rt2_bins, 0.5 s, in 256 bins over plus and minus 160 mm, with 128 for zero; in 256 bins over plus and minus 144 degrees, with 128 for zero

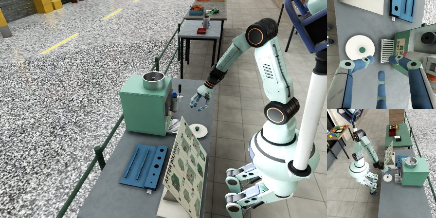R 389 -159 931, 42 25 -87, 85 -45 29, 40, tips 0 -28 147, 24 14 147, -24 14 147. Base. Camera 302 924 1714, 21 -78 -59, -97 -24 -4

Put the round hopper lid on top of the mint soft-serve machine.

0 109 135 51 128 132 113 184 128 128 128 128 128 128 128 128 128 128 128 128
